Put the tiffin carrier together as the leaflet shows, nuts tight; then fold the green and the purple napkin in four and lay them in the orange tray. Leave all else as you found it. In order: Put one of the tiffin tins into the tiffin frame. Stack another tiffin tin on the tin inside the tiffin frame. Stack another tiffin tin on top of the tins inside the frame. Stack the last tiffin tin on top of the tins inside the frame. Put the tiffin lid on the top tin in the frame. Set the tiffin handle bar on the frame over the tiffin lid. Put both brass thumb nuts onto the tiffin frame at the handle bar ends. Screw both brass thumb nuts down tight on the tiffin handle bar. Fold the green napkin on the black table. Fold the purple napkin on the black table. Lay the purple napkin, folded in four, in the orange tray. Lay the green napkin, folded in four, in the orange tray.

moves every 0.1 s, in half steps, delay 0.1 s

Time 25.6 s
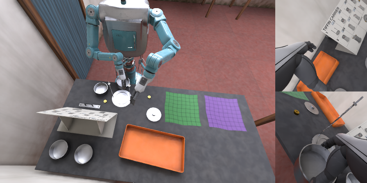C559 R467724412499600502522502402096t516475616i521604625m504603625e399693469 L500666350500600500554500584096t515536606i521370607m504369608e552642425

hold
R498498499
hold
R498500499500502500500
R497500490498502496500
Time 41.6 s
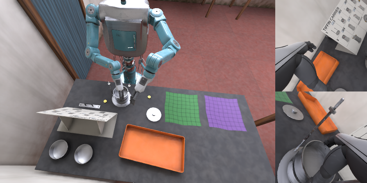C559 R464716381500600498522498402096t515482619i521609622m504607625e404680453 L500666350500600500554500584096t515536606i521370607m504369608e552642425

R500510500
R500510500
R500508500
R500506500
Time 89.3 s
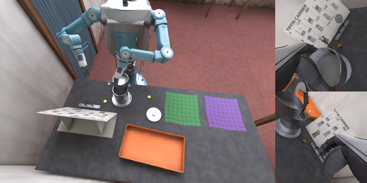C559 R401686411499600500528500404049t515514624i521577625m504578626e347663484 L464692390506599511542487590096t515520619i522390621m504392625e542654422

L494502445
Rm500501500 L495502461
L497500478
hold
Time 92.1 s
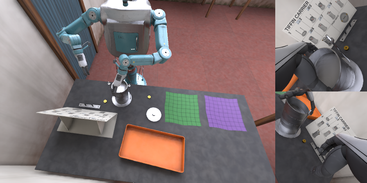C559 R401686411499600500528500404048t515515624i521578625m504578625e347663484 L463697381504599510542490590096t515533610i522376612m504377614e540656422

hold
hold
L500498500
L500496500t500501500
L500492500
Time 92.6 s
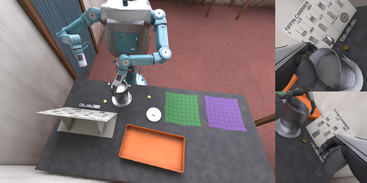C559 R401686411499600500528500404048t515515624i521578625m504578625e347663484 L463697381504599510542490590096t515532610i522374611m504374612e540656422

L500484500
L500472500
L500462500
L500456500
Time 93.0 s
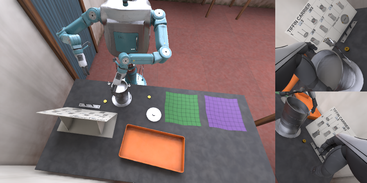C559 R401686411499600500528500404048t515515624i521578625m504578625e347663484 L463691381504599509542490590096t515533610i522374611m504374612e540653421

L500466500
hold
L500496500
L500500500
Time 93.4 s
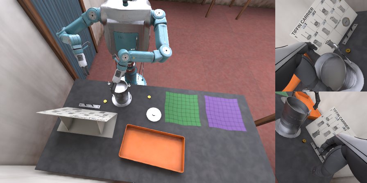C559 R401686411499600500528500404048t515515624i521578625m504578625e347663484 L463686381504599509542490590096t515533610i522374611m504374612e540651421

hold
R499506489500502500500 L509498495500498500500t500493504i499505504m500506504
R498518470500506500500 L527490485499496502500t500489507i499511508m500511508
R497530448500512500500 L545482474497494500500t500488508i500512509m500512509
R495542428500516500500 L560476465497490500500i500512508m500511508e543482500
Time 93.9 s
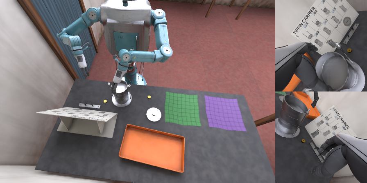C559 R400688407499600500525500403048t515515624i521578625m504578625e350666480 L467685379503600509540490591096t515525615i521382616m504382618e544651421

R493548414500520500500 L571474457497488500500i500512507m500512506
R492552408500522500500 L581478451496488502500t500498501i500513505m500513503
R493554404498522499500 L587490449496488502500t500497502i500513503m500512502
R493556404497522500500 L589502450497486500500t500492504i500509501m500511501
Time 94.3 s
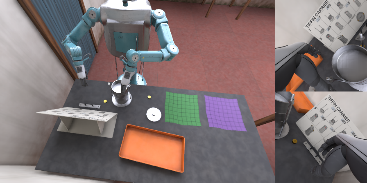C559 R400697391500600501513501401048t515515624i521578625m504578625e358672472 L480681371502600507534493594096t515519620i521395624m504395625e552648422

R492556405497522500500 L586516450497486500500t500490504i500509500m500512500
R494556407499520502500 L583530451496488499500t500486503i500512500m500512500
R494558420500518500500 L578544454496488499500t500489502i500511500m500510500
R494560442497514500500 L573558458497488500500t500490500i500505500m500505500e531516519
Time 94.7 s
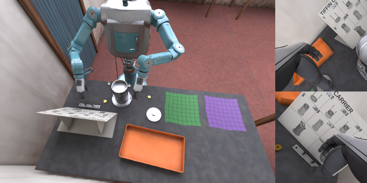C559 R399711368500600501496501400048t515515624i521578625m504578625e373677457 L501685360501600504523496597078t515505624i521412625m504412625e564650426

R496556466497508500500 L565566462496490502500t500489500i500503500m500503500e527518518
R498546486 L560572465496490502500t500489500
R499532494 L558578467497492500500t500499500i500503500m500502500
R498516499 L556580467497492500500t500497500i500505500m500503500
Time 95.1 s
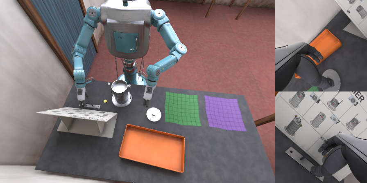C559 R398720362500600500491500400048t515515624i521578625m504578625e378678455 L513697353500600503517497599063t515494625i521416625m504416625e567654429

L554578469497492500500t500497500i501500500m500500499
L549576472497492500500i500501500m500501500
L540574478497494500500i500498500m500499500
L525568484497496500500
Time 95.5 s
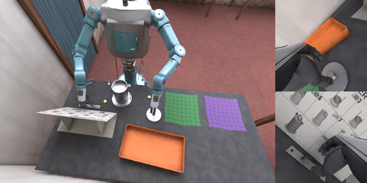C559 R398722362500600500491500400048t515515624i521578625m504578625e378679456 L526716346500600501510499599057t515491625i521418625m504418625e566661432

L515556491m500499500
L505542496498498499500i500499500
L501528498
hold
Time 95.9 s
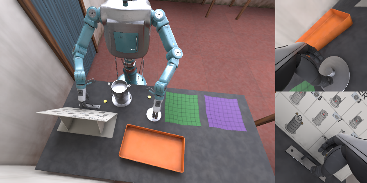C559 R398722362500600500491500400048t515515624i521578625m504578625e378679456 L529727344500600500509500600058t515490625i521417625m504417625e563665432

hold
hold
hold
R500514500500502500500t500503500i500497500m500497500 L502514501t500498500i500503500m500503500
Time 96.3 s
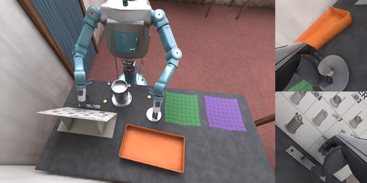C559 R398722362500600500491500400048t515515624i521578625m504578625e378679456 L529728344500600500509500600058t515490625i521417625m504417625e563665432

R500530500t500505500i500495500m500495500 L503528500t500496500i500505500m500505500
R500536500i500495500m500495500 L501532498t500495500i500505500m500505500
R501532498t500504500i500495500m500495500 L500528500t500496500i500505500m500505500
R500520500t500503500i500495500m500495500 L502518501t500496500i500505500m500505500
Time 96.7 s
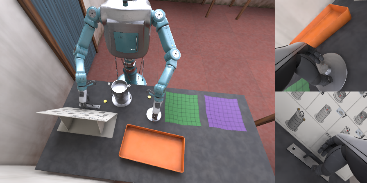C559 R398729362500600500490500401037t515520624i521572625m504573625e380681456 L530734344500600500509500600048t515486625i521422625m504422625e561667433

Rt500503500i500495500m500495500 Lt500496500i500505500m500505500
Rt500503500i500495500m500495500 L500502500t500496500i500505500m500505500
Rt500504500i500495500m500495500 Lt500495500i500505500m500505500
Rt500504500i500495500m500495500 Lt500495500i500505500m500505500
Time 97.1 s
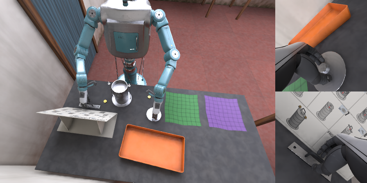C559 R398730362500600500490500401027t516524624i521566626m504566625e380681456 L530735344500600500509500600039t515483625i521429625m504429625e560667433

Rt500504500i500495500m500495500 Lt500494500i500505500m500505500
Rt500504500i500494500m500495500 Lt500494500i500505500m500505500
Rt499504500i500494500m500495500 Lt500494500i500505500m500505500
Rt499504500i500494500m500495500 Lt500493499i500506500m500505500
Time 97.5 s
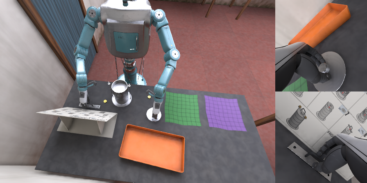C559 R398730362500600500490500401018t516528624i521560626m504561626e380681456 L530735344500600500509500600029t515479625i521434626m504434625e560667433

Rt500504500i500494500m500495500 Lt500493499i500501500m500505500
Rt500504500i500494500m500494500 Lt500493500m500499500
Rt500505500i500495500m500494500 Lt500496499i500504499m500501499
Rt500505500i500496499 Lt500493498i500507498m500503498
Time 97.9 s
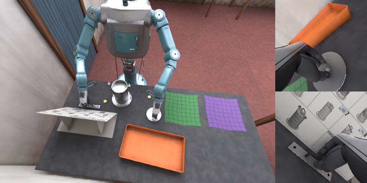C559 R398730362500600500490500401004t515534624i521553626m504553626e380681456 L530734344500600500509500600023t515474625i521436626m504436626e560667433

Rt500505500 Lt501490497i499510497m500505498
Rt500502499i500496499m500499499
R500500500t501505498i500495498m500498498 Lt501489498
Rt501509497i499492497m500496498 Li500508498m500503499
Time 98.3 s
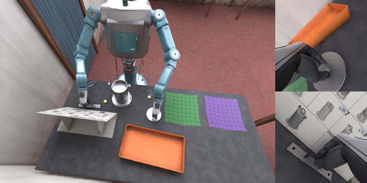C559 R398730362500600500490500401001t515535624i521551626m504551625e380681456 L530735344500600500509500600021t515474624i521437625m504438625e560667433

Rt501510497
hold
Ri499494498
R500496500 L500498500
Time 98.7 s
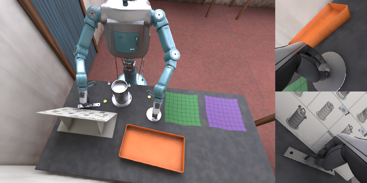C559 R398730362500600500490500401000t515539623i521549625m504548624e380681456 L530735344500600500509500600021t515474624i521437626m504438625e560667433

R500480500 L500480503e514486498
R500458503t502508498i500492497m500498500 L497456508e528480499
R501442511500498500500 L489440521500502500500
R501436521500494500500 L479436540500504500500
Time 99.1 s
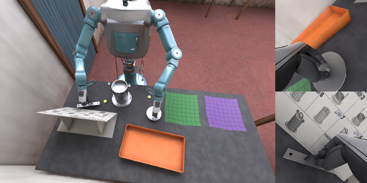C559 R398722363500600500490500400000t515538624i522548625m504548625e377679456 L529727346500600500509500600021t515474625i521437626m504438625e565664433

R503426532500490500500t502510497m500498499 L471436561502506501500
R503418542502488501500 L463440578502508501500
R504414551502486501500 L460442585502508501500
R505414552500486500500e457472517 L458442584500508500500
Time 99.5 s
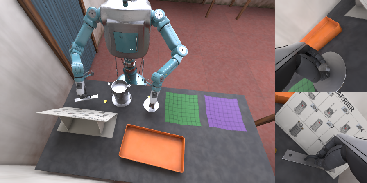C559 R399708370499600500497500400000t515538624i522548625m504547624e372677459 L522716359500600500513500599021t515474625i521437626m504438625e573663437

R505414552501486498500 L458442584502506501500
R503414552501486498500 L458442584502506501500e520482507
R503412552501486498500 L458442584503508500500e514478501
R504412554502486501500 L457442585503508500500
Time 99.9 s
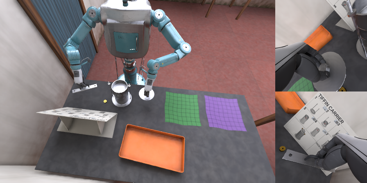C559 R399687383500600499509499400000t515538624i522548625m504547624e362669463 L512702379499600500519500598021t515474625i521437626m504438625e580659440

R505414552502486501500 L455444584502508501500
R505412552501486498500 L452444582502508501500
R504414551501486498500 L442448579503510500500
R505416549501486498500 L430454575501512498500
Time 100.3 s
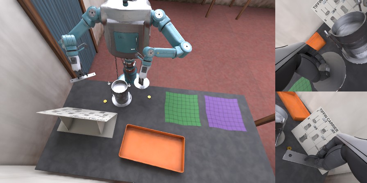C559 R400668394500600499519499402000t515538624i522548625m504547624e357662463 L501690397499600500525500597021t515474625i521437626m504438625e578657437

R504426544503488500500t503511497m500497499e485460493 L419462566500514500500
R502436537502490501500e477450500 L410472557502514501500
R501452528500492500500e475450509 L404478550502514501500
R501468518501494498500e480460510 L401484540502516501500
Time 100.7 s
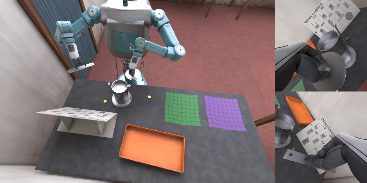C559 R400656402499600500526500403000t515538624i522548625m504546624e354655463 L485684408499600501533500594021t515474625i521437626m504438625e566658430

R500482510e487478507 L411488514502514501500
L425494485502510501500
L451498452500506500500
L475504430
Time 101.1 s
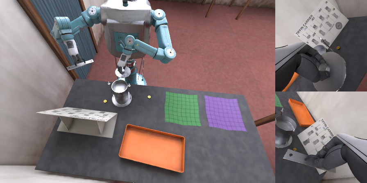C559 R400653404500600500528500404000t515538624i522548625m504546624e351649464 L466682406499600502542499591021t515474625i521437626m504438625e547657423

L489506423e500488497
L492506425e498488496
L492504428e495490496
L491506433e491494495
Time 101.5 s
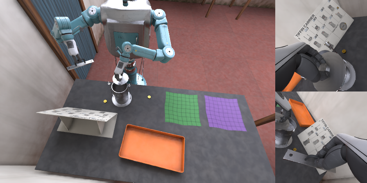C559 R400653404500600500528500404000t515538624i522548625m504546624e351649464 L464684391499600502542499591021t515474625i521437626m504438625e545654422

L496504444499500502500
Rm501497498 L496502459
L497500478
hold
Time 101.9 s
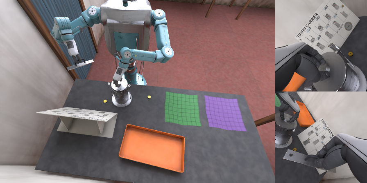C559 R400653403500600500528500404000t515538624i522548625m504546624e351650464 L463684382499600502542499591021t515474625i521437626m504438625e543653422

Rm500499499
hold
hold
L501504498
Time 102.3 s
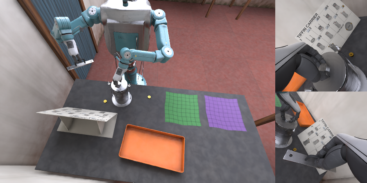C559 R400653403500600500528500404000t515538624i522548625m504546624e351649464 L463684381499600501542500591021t515474625i521437626m504438625e543653422

L501508496499500502500
L501510496
L500510500
L500510500
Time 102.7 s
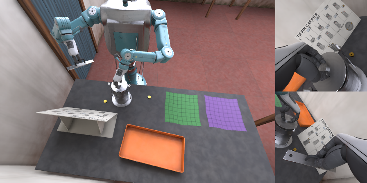C559 R400653403500600500528500404000t515538624i522548625m504546624e351650464 L463686381498600501542500591021t515474625i521437626m504438625e544655422

L500510500
L500510500
L500508500
L500506500
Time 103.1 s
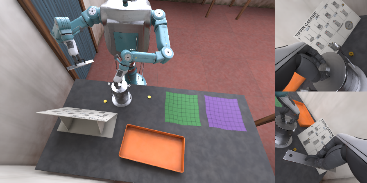C559 R400653403500600500528500404000t515538624i522548625m504546624e351650464 L463688381498600501542500591021t515474625i521437626m504438625e544656422

Rt504511496m500497499
hold
hold
Lt500494499i499504499m500501500
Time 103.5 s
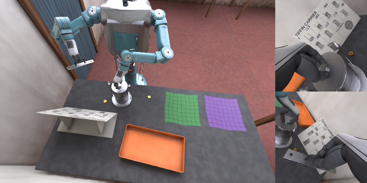C559 R400653404500600500528500404000t516538624i522548625m504545624e351649464 L463689381498600501542500591021t515474625i521437626m504438625e544656422

Lt499500500i500501500m500501500
L500498500t500501500i500499500m500499500
Lt500502500i500498500m500498500
Lt500502500i500498500m500497500
Lt500502500i500497500m500497500
Lt500507500i500491500m500491500
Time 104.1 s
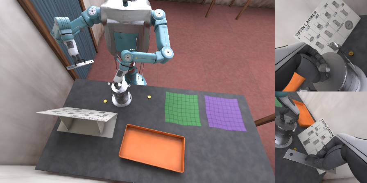C559 R400653404500600500528500404000t516538624i522548625m504545624e351650464 L463688381498600501542500591028t515477625i521434626m504434625e544656422

Lt500511500i500486500m500486500
Li500487500m500487500
hold
hold
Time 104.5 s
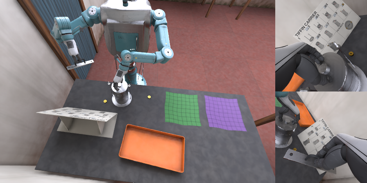C559 R400653404500600500528500404000t516538624i522548625m504545624e351650464 L463688381498600501542500591052t515487625i521420626m504420625e544656422

hold
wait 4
R512502497500502500500t502512496m501497498 L500494500
R533504487498508499500 L500486500
R556508477500516497500e529498456 L502474501
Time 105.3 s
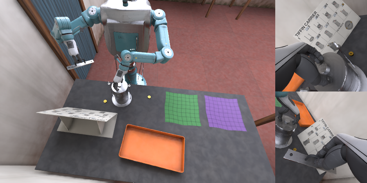C559 R401653403500600500527500404000t516538624i522548625m504545624e351650463 L463688381498600501542500591054t515488625i521419626m504419625e544656422

R573512471501522498500m500499500e537486442 L506460502
R587512466500526497500e546478434 L522454504
R596514463501528496500e554474430 L547458508
R601514461501528496500e561464431 L571462509
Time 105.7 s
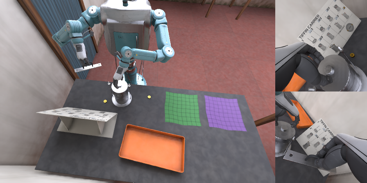C559 R419656397502600500510500400000t515539624i522548625m504546624e363646448 L466679382498600501542500591054t515488625i521419626m504419625e548651422

R601514461500528497500e570462433 L589464513
R598514462498528496500e575462439 L596464516501498498500
R598516462499528494500e581462444 L599464519
R598516462499528494500e586466450 L598464517
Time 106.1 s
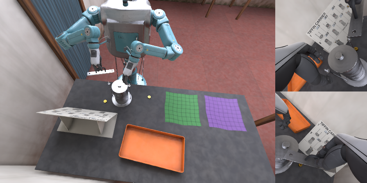C559 R440659389505600500489501401000t515539624i522548625m504546624e379638435 L485671385498600500542500591054t515488625i521419626m504419625e565648426

R596516463499528494500e594468456 L599464516
R583518468500524497500e583474468 L599462516501500498500
R561530476500518497500e567494478 L598464517
R539538485500512497500e544512489 L598464517500498497500
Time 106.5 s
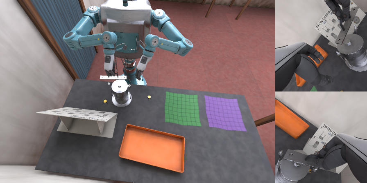C559 R460663382507600500470502405000t515539624i522548625m504546624e397633428 L507664389499600501542500591054t515488625i521419626m504419625e582644436

R518538493 L596464516
R506528499 L591466517
R500514500498500499500t504512496 L580470514
L564476509
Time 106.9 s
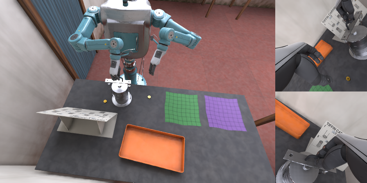C559 R464670381508600499467502406000t515539624i522548625m504546624e399636427 L526656393499600500541500591054t515488625i521419626m504419625e595639449

L545482507
L526490505
L512496501
hold
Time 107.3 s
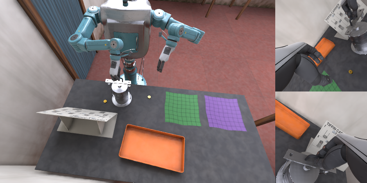C559 R463670380508600499467502406000t516538624i522548625m504545624e399636427 L535653395499600500541500591054t515488625i521419626m504419625e598638454

hold
L500500500
R502500501501502498500
R500504503501504496500
